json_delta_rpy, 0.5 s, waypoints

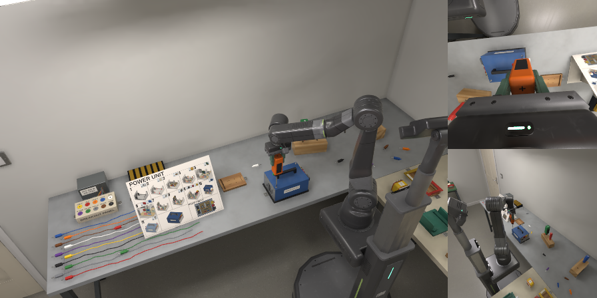R 336 281 286, 0 0 -100, 0 100 0, 42. Base. Camera -732 833 1470, 71 -20 -67, -33 -94 -8

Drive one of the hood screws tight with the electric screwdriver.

{"arm": {"position": {"x": -0.5, "y": -0.5, "z": -7.7}, "rotation": {"roll": -0.1, "pitch": 0.2, "yaw": -0.1}, "grip": 0.29}, "base": {"forward": 0.0, "left": 0.2, "turn_left": 0.0}}
